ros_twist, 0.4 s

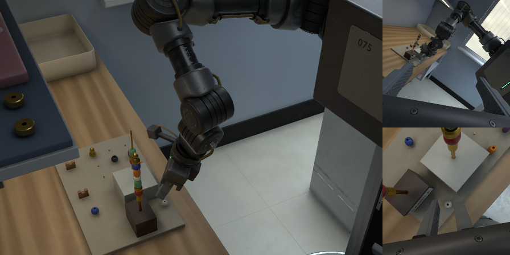R 501 -244 67, 30 -29 -91, -70 -71 0, 24. L 352 247 335, 12 -99 -12, -93 -15 34, 110. Camera 915 523 972, -41 -65 -64, -84 54 0

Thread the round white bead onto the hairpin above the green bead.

right_twist: {linear: {x: 0.003, y: 0.005, z: -0.021}, angular: {x: -0.01, y: 0.00, z: -0.09}}
right_gripper: {position: 0.024}
left_twist: {linear: {x: 0.000, y: 0.000, z: 0.000}, angular: {x: 0.00, y: 0.00, z: 0.00}}
left_gripper: {position: 0.110}
